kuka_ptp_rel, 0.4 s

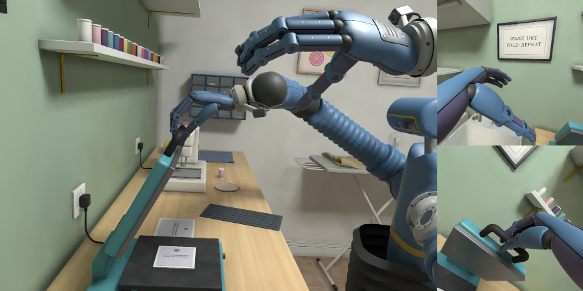R joints 133 -14 -88 73 -125 70 -102, 688 479 369, 51 19 -84, 78 30 55, 0, tips 13 36 146, 24 51 143, 6 48 142, -10 55 139. L joints 36 78 48 113 63 -92 64, 436 722 511, 82 -18 -54, -45 -78 -43, 116, tips 15 27 139, 23 -111 142, 6 -111 142, -11 -111 137. Torso joints 224. Camera 368 1157 508, 31 -93 -20, -94 -33 6

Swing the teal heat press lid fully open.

R: PTP_REL {A1 -0.11, A2 -0.98, A3 0.10, A4 -3.30, A5 0.58, A6 -1.31, A7 -2.06}
